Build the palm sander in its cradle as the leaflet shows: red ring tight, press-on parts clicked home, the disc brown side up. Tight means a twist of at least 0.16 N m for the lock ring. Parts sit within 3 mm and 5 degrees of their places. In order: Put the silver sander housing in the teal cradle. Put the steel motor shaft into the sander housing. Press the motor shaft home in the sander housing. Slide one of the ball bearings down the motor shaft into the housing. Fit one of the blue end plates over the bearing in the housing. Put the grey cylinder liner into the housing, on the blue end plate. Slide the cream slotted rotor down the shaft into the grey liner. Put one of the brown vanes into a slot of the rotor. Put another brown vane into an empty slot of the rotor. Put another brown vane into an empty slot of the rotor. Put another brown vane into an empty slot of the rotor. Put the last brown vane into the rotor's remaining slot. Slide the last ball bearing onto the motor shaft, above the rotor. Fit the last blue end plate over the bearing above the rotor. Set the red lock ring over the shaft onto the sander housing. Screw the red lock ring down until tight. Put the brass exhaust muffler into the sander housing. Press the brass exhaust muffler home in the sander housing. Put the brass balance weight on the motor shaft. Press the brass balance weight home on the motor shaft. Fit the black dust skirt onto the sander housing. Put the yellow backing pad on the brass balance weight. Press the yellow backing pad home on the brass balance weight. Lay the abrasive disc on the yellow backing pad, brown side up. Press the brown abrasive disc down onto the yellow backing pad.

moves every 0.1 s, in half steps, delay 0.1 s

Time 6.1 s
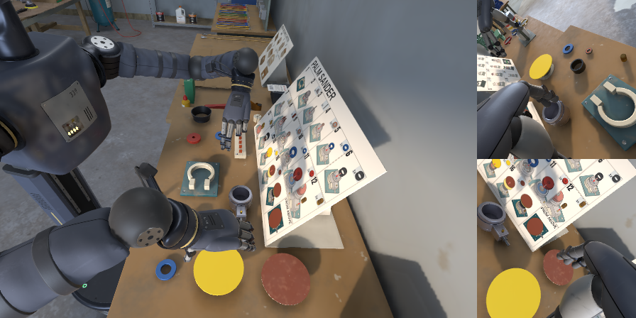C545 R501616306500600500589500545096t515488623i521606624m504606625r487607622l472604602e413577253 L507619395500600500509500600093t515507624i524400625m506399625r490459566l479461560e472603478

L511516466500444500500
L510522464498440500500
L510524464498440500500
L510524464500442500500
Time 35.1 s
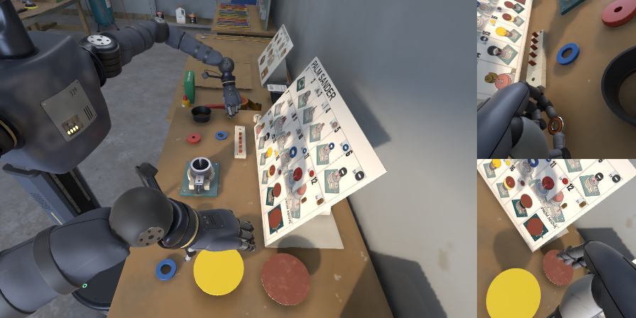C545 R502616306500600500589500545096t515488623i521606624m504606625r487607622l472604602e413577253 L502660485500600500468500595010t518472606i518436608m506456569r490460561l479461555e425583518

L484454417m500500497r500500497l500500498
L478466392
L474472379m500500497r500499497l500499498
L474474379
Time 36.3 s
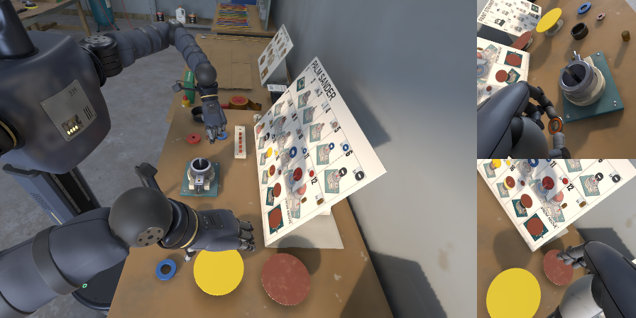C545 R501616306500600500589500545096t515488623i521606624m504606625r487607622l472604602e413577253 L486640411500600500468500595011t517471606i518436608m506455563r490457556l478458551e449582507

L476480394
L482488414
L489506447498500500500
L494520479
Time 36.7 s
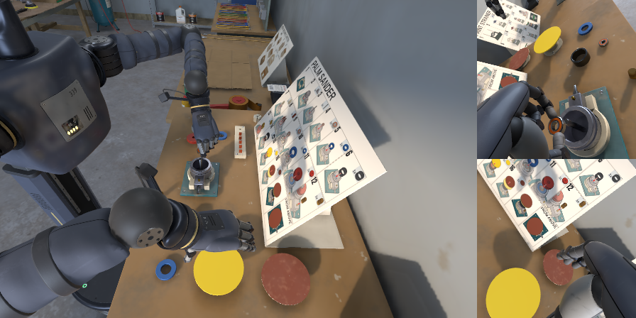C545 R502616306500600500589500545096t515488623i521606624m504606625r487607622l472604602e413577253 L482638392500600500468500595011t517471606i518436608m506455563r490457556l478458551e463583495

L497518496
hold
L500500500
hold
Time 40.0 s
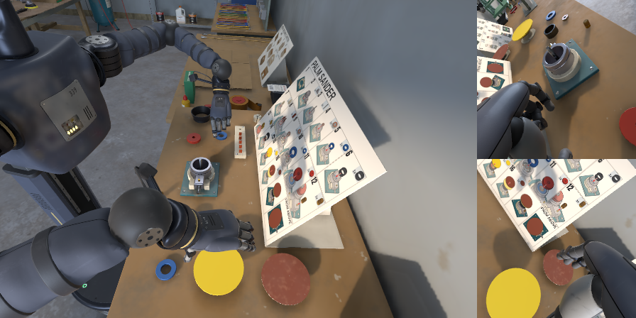C545 R501616306500600500589500545096t515488623i521606624m504606625r487607622l472604602e413577253 L493645440500600502503498600038t515490614i515417615m506457574r490459565l478460558e438584513

L513550555500512500500
L507548527502508500500
L502536510
L500518500502500500500
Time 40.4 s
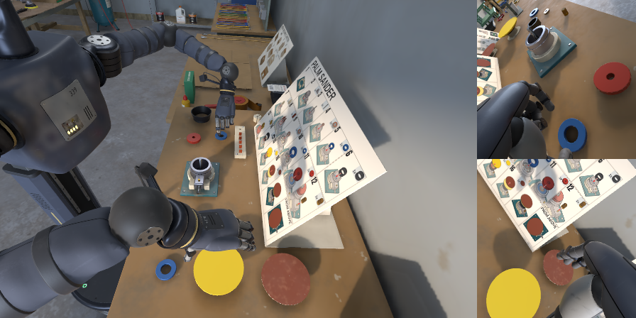C545 R502616306500600500589500545096t515488623i521606624m504606625r487607622l472604602e413577253 L496655450500600502511498599038t515490614i515417615m506457574r490460566l479460559e438586513

hold
L500500500
hold
L500502500
L502516500e504496499
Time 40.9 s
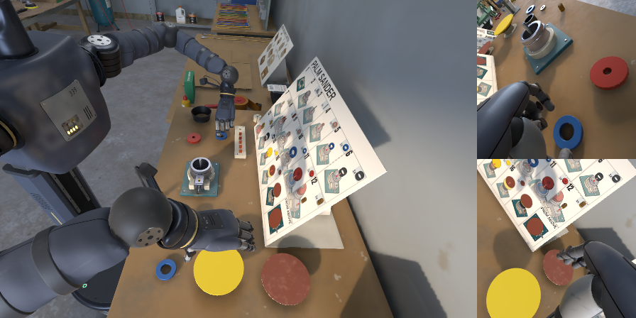C545 R502616306500600500589500545096t515488623i521606624m504606625r487607622l472604602e413577253 L496657450500600503511497599038t515490614i515417615m506457574r490460566l479460559e438586513

L502530502
L502532502
L500528500
L500516500
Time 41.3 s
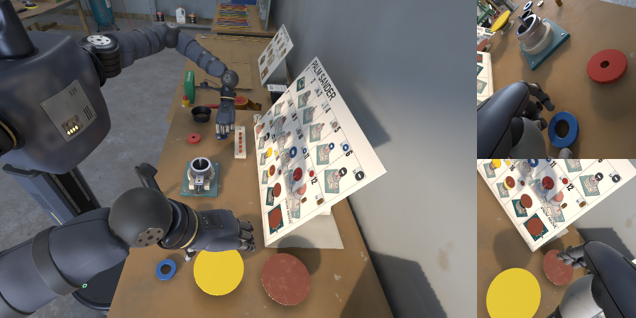C545 R502616306500600500589500545096t515488623i521606624m504606625r487607622l472604602e413577253 L496663451500600503511497599038t515490614i515417615m506457574r490460566l479460559e440587512

hold
hold
L500508500t500495493i500505493
L500512500
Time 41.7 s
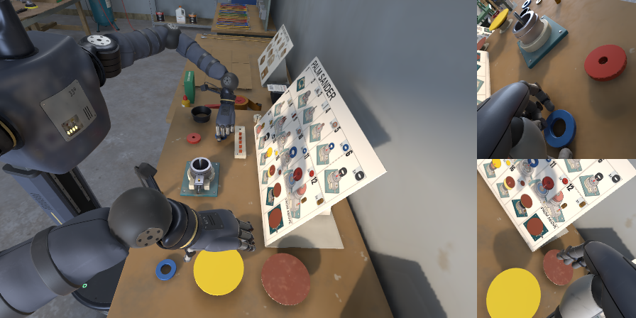C545 R501616306500600500589500545096t515488623i521606624m504606625r487607622l472604602e413577253 L496664450500600502511498599036t515489613i515418613m506457574r490460566l479460559e440587512

R500500500 L500514502i501505494
L500510500t501500500i500499500
Lt500499502i500502501m500500499
Lt500496502i500504501m500500497r500500497l500500498
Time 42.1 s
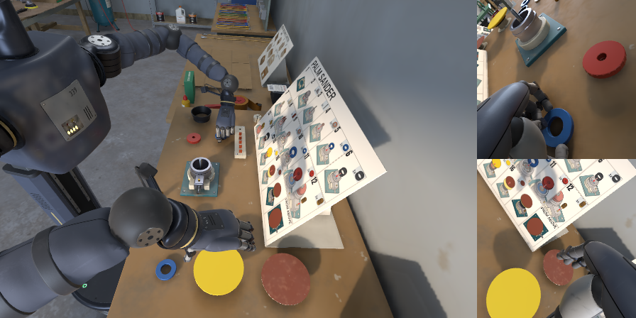C545 R501616306500600500589500545096t515488623i521606624m504606625r487607622l472604602e413577253 L496665450501600503511497599031t515486608i516422608m506457574r490460566l479460559e441588512

hold
Lt501495499i501505498m500500497r500500497l501500497
Lm500500497r500500497
Lm500500497r500500497l501499498
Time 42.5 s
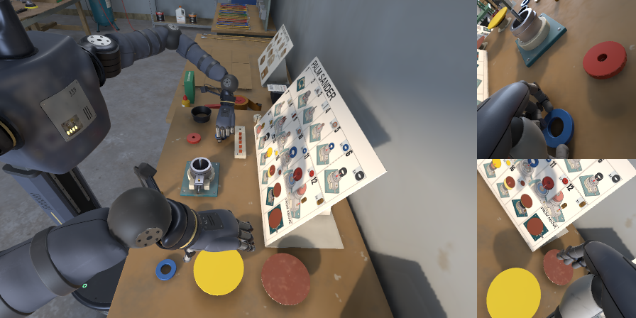C545 R501616306500600500589500545096t515488623i521606624m504606625r487607622l472604602e413577253 L496665450501600503511497599031t515485608i516423607m506456570r490460562l479460556e441588512

L498504502t501494499m500500497r500500497l500500498
L498490502
L498472498m500500497r500499497l500500498
L498446488
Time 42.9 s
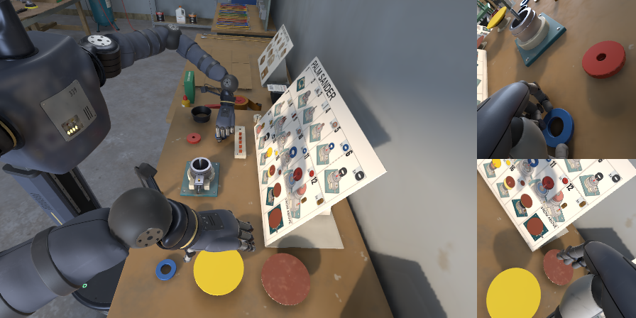C545 R502616306500600500589500545096t515488623i521606624m504606625r487607622l472604602e413577253 L496664451500600503511497599029t516484608i516423607m506456567r490460560l479460554e440587512

L493432471
L483436436500498500500m500499497r499499498l500499498
L476446405500496500500
L474454391500494500500e539490479
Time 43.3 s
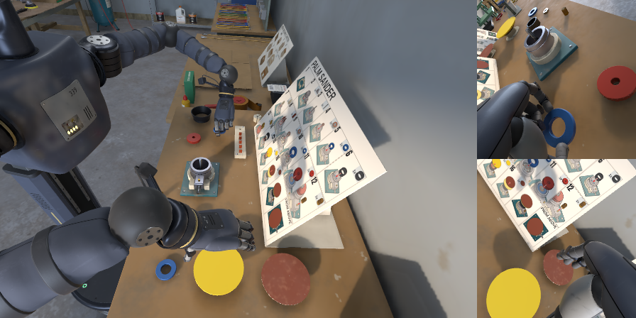C545 R501616306500600500589500545096t515488623i521606624m504606625r487607622l472604602e413577253 L494651441501600503510497599029t516484608i516423607m506456564r490459557l479459552e441585512

L473456389i500504500m500499499r500498499l500499499e546486474
L473456389498496500500
L473456389498494500500
L472456391500494500500
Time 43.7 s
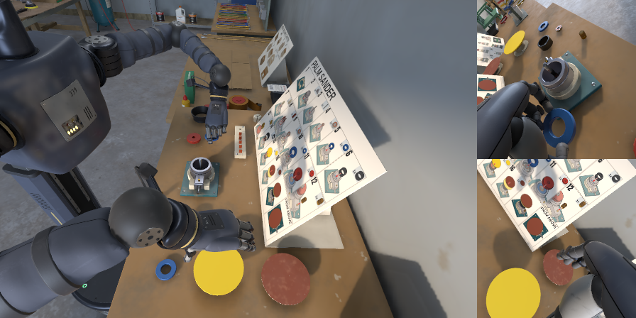C545 R501616306500600500589500545096t515488623i521606624m504606625r487607622l472604602e413577253 L488641417500600503506497600030t516484608i516423608m506455562r490457556l478458551e453583504

L472460393500496500500e566482444
L476480407498496500500e556484446
L482502428498496500500
L489520461
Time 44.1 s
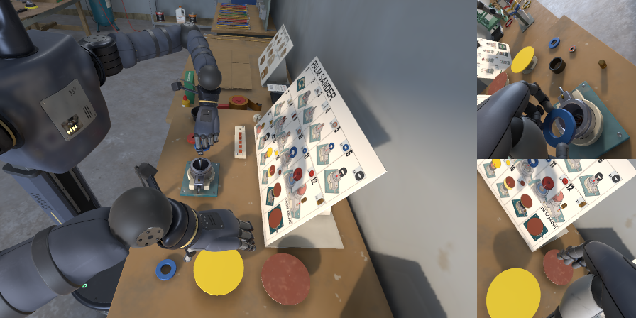C545 R501616306500600500589500545096t515488623i521606624m504606625r487607622l472604602e413577253 L483635395500600503503497600030t516484608i516423608m506455562r490457556l478458551e465580493

L496528487
L500520500
hold
hold
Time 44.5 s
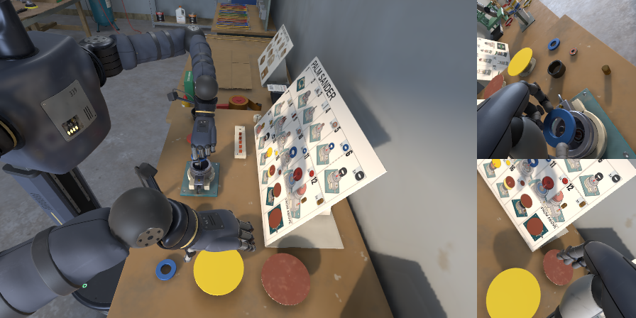C545 R502616306500600500589500545096t515488623i521606624m504606625r487607622l472604602e413577253 L482640392500600503502497600030t516484608i516423608m506455562r490457556l478458551e466582491

hold
L500504498506500497500
L500508498513500494500
L501512496514500489500
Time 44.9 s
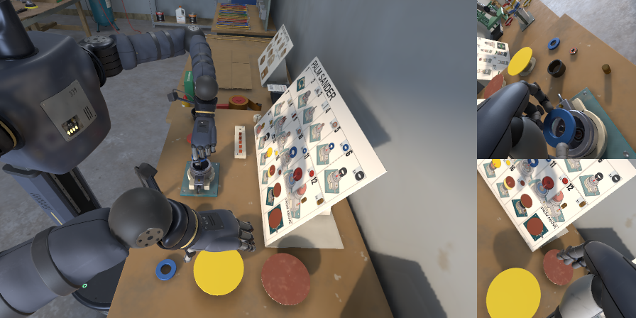C545 R501616306500600500589500545096t515488623i521606624m504606625r487607622l472604602e413577253 L482640392502600505502495600030t516484608i516423608m506455562r490457556l478458551e468581489

L503518495514500486500
L502524498508500487500
L500526500502500488500
L500520502
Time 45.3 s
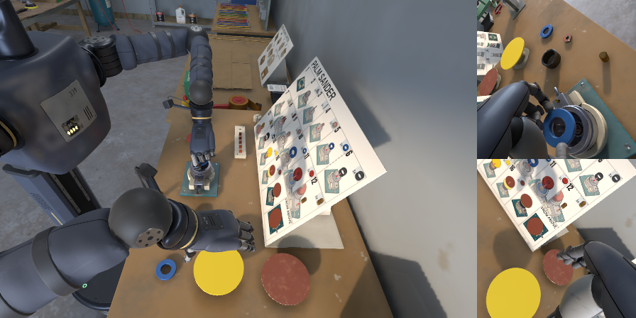C545 R501616306500600500589500545096t515488623i521606624m504606625r487607622l472604602e413577253 L483645391511599513501486599030t516484608i516423608m506455562r490457556l478458551e470582487

L500514502
L500510500
L500506500
L498504500t499495498
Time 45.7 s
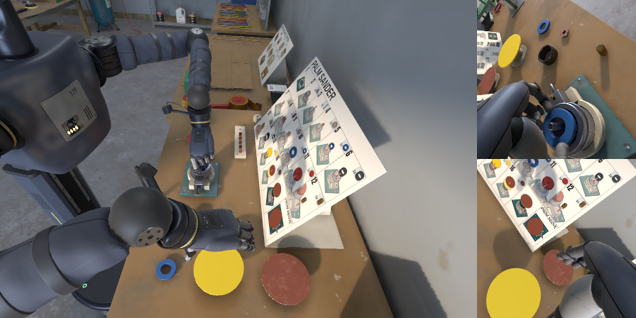C545 R501616306500600500589500545096t515488623i521606624m504606625r487607622l472604602e413577253 L483648391513598513501487599030t516484608i516423608m506455562r490457556l478458551e470583487

L496502501
hold
L496502501
hold
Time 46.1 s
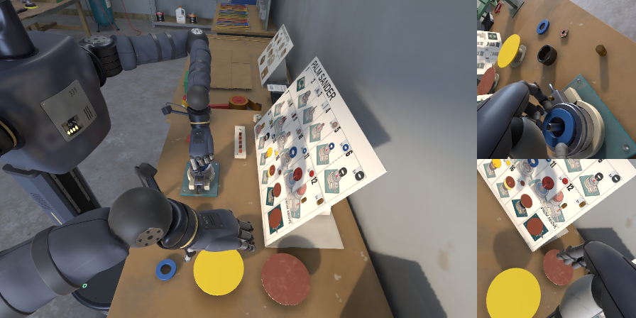C545 R501616306500600500589500545096t515488623i521606624m504606625r487607622l472604602e413577253 L482648392513598513501487599030t515484608i516423607m506455562r490457556l478458551e470583487

hold
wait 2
Ri501500500r500492501l500499501
Ri502500500m501500500r500462496l502480507
Rm502500500r502437471l505448499
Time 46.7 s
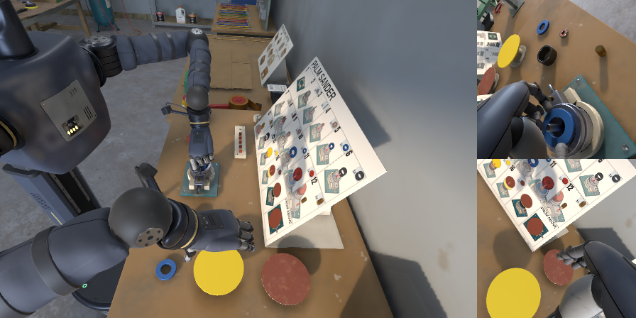C545 R501616306500600500589500545096t515488623i522605624m504606625r487582621l473593607e413577253 L482648392513598513501487599030t515484608i516423607m506455562r490457556l478458551e470583487

Ri502500500m502500500r502445450l507437471
Rr502472451l505457452
Rr501495472
Rl501500484
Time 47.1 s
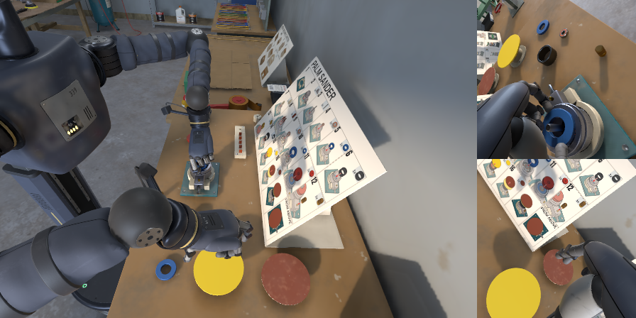C545 R501616306500600500589500545096t515488623i524605624m506606625r490540570l478538565e413577253 L482648392513598513501487599030t515484608i516423607m506455562r490457556l478458551e470583487

Rr500501497l501500498
Rr500500498l501500498 Lt500498500i500502500
Rl500501497 Lt501500500i500501500
Lt500502502i500499500
Lt499503504i499497502
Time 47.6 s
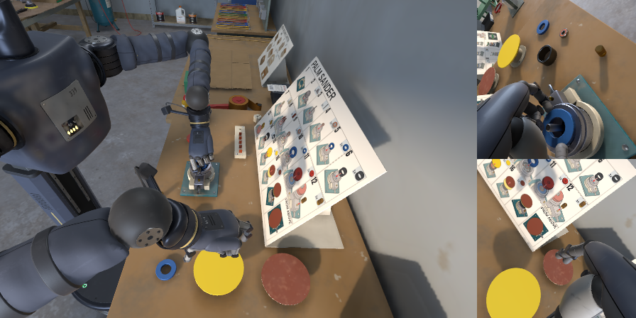C545 R501616306500600500589500545096t515488623i524605624m506606625r490540566l479539560e413577253 L482648392513598513501487599031t516485608i516423607m506455562r490457556l478458551e470583487

Lt499504507i499495505
Lt499501503i499495506
Lt500501502i499494506
Li499493505
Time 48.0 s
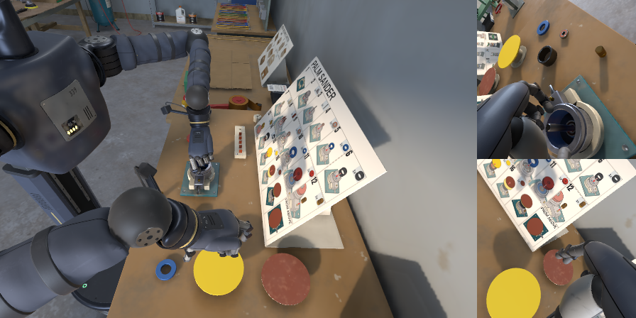C545 R501616306500600500589500545096t515488623i524605624m506606625r490540566l479539560e413577253 L482647391513598512501488599034t515487614i516423611m506455562r490457556l478458551e469583487

Li499492504
Li499491504
hold
L501508504i500492503
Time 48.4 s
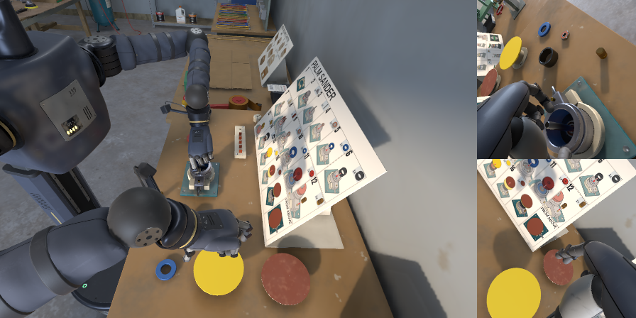C545 R501616306500600500589500545096t515488623i524605624m506606625r490540566l479539560e413577253 L482647391513598512501488599036t515488614i515419613m506455562r490457556l478458551e469583487

L500506502
L502504502i500494502
L502502500
L502498500
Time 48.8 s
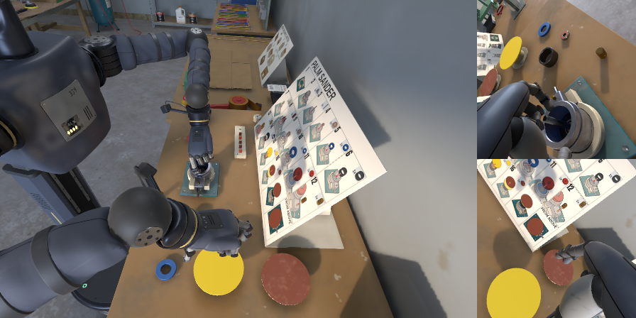C545 R501616306500600500589500545096t515488623i524605624m506606625r490540566l479539560e413577253 L482646392513598512501488599037t515488614i515417614m506455562r490457556l478458551e469582487

L500488500e504486497
L500472498i500497500e501478496
L500460498i500500501m500501502r500501502l500501501
L500458500t500501500i500503500m500502507r500502504l500502504
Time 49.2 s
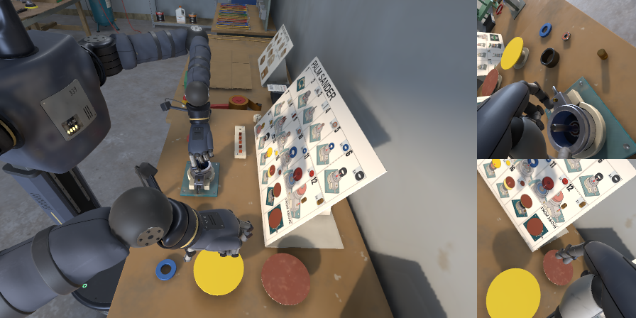C545 R501616306500600500589500545096t515488623i524605624m506606625r490540566l479539560e413577253 L482642391513598513501487599039t515488614i515413615m506455562r490457556l478458551e469579487

L500468500i500503500m500502507r500501503l501503504
L500486502i500503499m500501507r500501506l501501505
Lt500501500m500500505r500501505
Li500501500m500500504r500500504l500500503
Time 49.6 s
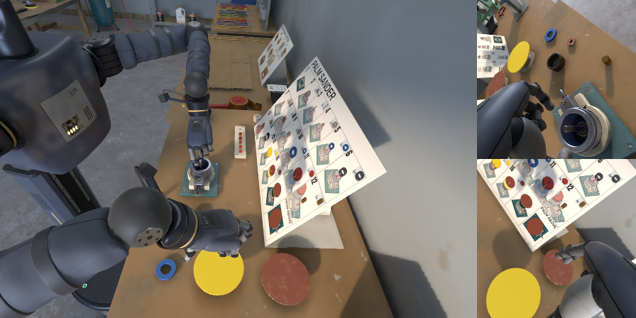C545 R501616306500600500589500545096t515488623i524605624m506606625r490540566l479539560e413577253 L482637392513598513501487599037t515489614i515416615m506457571r490459563l479460556e469577488

Lr500500502
Lr500500502l500500502
R499500504504500501500
R498500512509504503500
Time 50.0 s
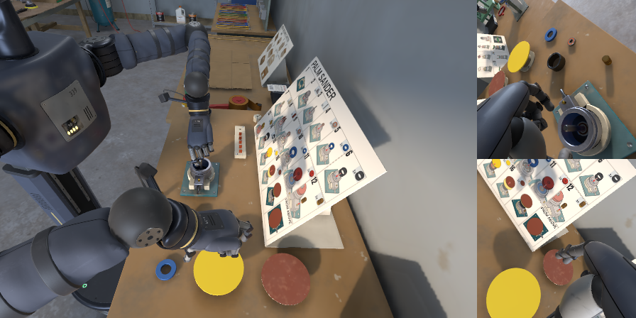C545 R501616307500600502590499544096t515488623i524605624m506606625r490540566l479539560e413577253 L482637392513598513501487599038t515490614i515417615m506457574r490459565l478460559e469577488

R497500519515508506500 Ll501500501
R494498527522510509500
R492496536528514512500
R491496544535518514500e500500500
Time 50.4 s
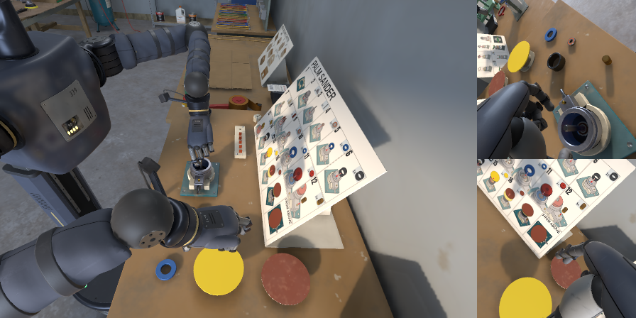C545 R500615313495598516593499537096t515488623i524605624m506606625r490540566l479539560e413578253 L482637392513598513501487599038t515490614i515417615m506457574r490459566l479461560e469577488

R492492550539520518500
R490488552544524523500
R489484557551526528500
R492476560556528531500
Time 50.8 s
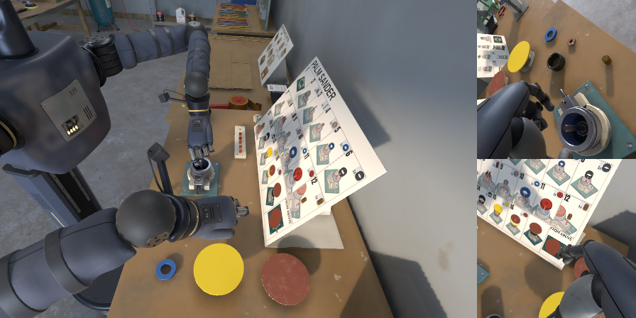C545 R497612327484582554598507519096t515488623i524605624m506606625r490540566l479539560e414580253 L482637392513598513501487599038t515490614i515417615m506457574r490459566l479461560e469577488

R494472560559532537500e504506501 Le500502500
R495466558562534544500e504508501
R499460553567534552500e504512501 L500500500
R502456548570536557500
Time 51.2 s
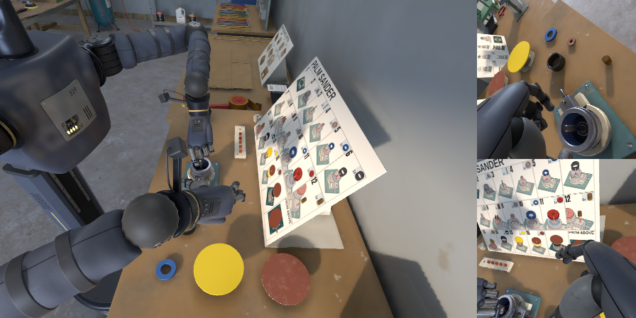C545 R496604339480547586595531505096t515488623i524605624m506606625r490540566l479539560e415582253 L482637392513598513501487599038t515490614i515417615m506457574r490459566l479461560e469578488

R509452541571538563500
R513452532572536569500
R520454523575534575500
R525460514577534583500
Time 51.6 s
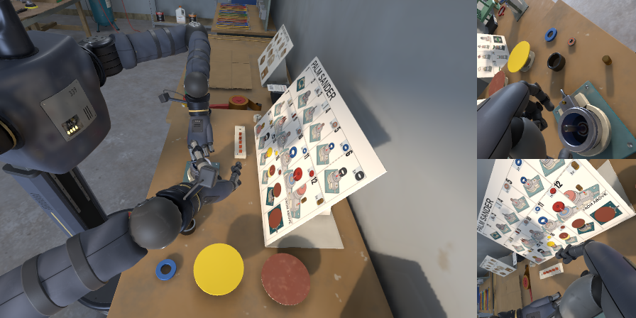C545 R501590348502481598564576514096t515488623i524605624m506606625r490540566l479539560e416585254 L482637392513598513501487599038t515490614i515417615m506457574r490459566l479461560e469578487

R531466503577532586500
R534474496580530590500
R537486490581528594500
R538498486581526596500
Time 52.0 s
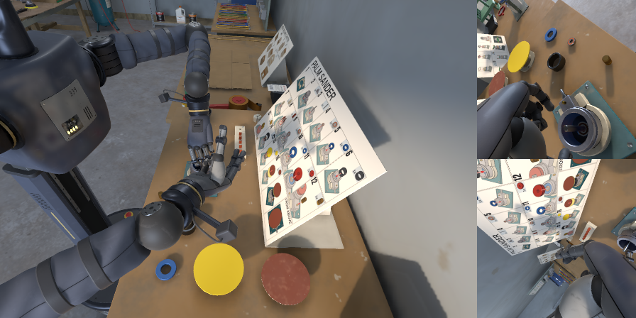C545 R509584346543448574519585549096t515488623i524605624m506606625r490540566l479539560e416589255 L482637392513598513501487599038t515490614i515417615m506457574r490459566l479461560e469578487

R539504481583526596500
R537504482585528595500
R534502484584532591500
R526510486580536588500
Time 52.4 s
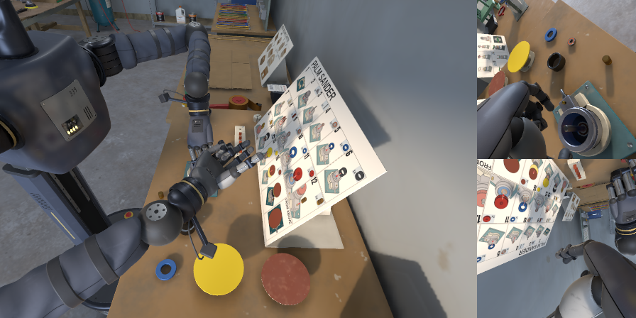C545 R519585340589464528487539591096t515488623i524605624m506606625r490540566l479539560e417591255 L482637391513598513501487599038t515490614i515417615m506457574r490459566l479461560e469578487

R512526488573536585500
R499542492569534584500
R487554496564534583500
R474560500560534579500e507502505
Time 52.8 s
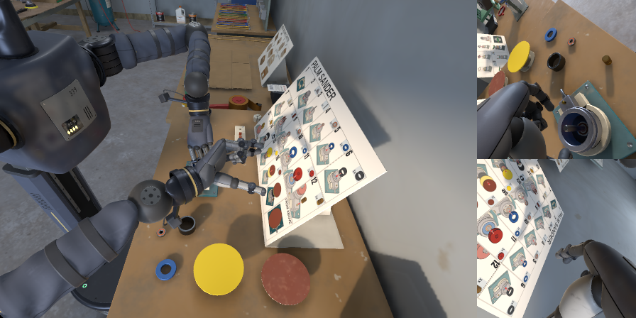C545 R520595337598520497507484598096t515488623i524605624m506606625r490540566l479539560e418593256 L482637392513598513501487599038t515490614i515417615m506457574r490459566l479461560e469578487

R462564504554534578500e504502501
R451564508549532575500e505504503
R441562512542532570500e505502503
R437558511533532565500
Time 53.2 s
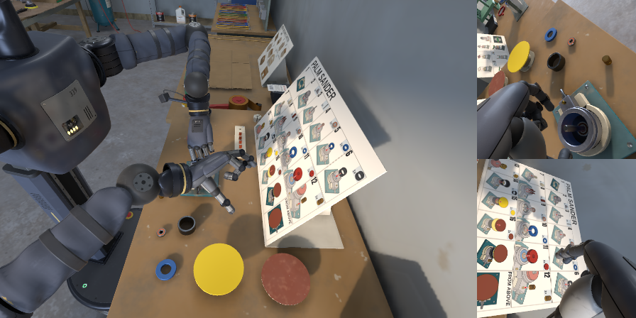C545 R509611339570571493545464581096t515488623i524605624m506606625r490540566l479539560e419593257 L482637392513598513501487599038t515490614i515417615m506457574r490459566l479461560e469578487

R435554511527530562500
R433548509524526557500
R435538509519524552500
R438532506512524545500
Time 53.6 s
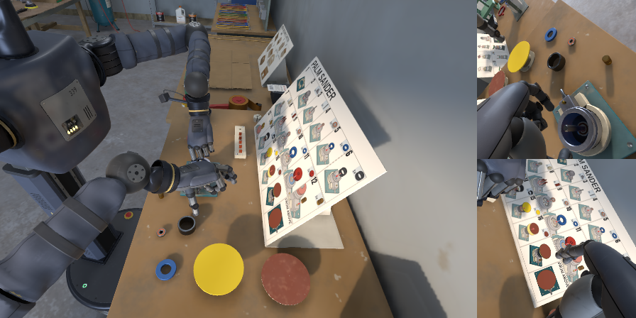C545 R493623341533595498574476563096t515488623i524605624m506606625r490540566l479539560e420594257 L482637392513598513501487599038t515490614i515417615m506457574r490459566l479461560e469578487

R442526506509520539500
R450522502506516534500
R458516501503514528500
R466510502502512522500
